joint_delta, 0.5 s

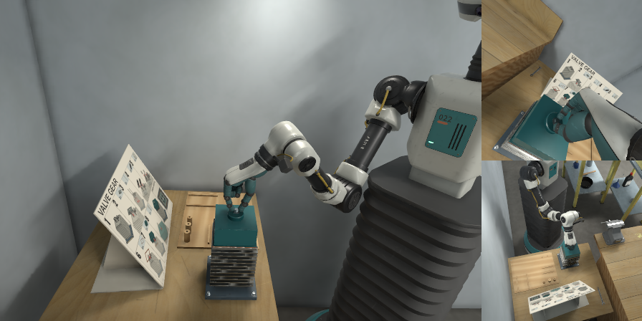R joints 25 1 108 -20 -99 27, 508 -294 247, 4 0 -100, 81 -58 4, 1, tips 16 35 125, 16 58 125, 7 44 69, -10 42 62, -22 41 56. Torso joints 401. Base. Camera 942 199 698, -60 -68 -43, -77 63 8

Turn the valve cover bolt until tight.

R500500500500501500499t489503500i511498500m500500499r500500500l500500499
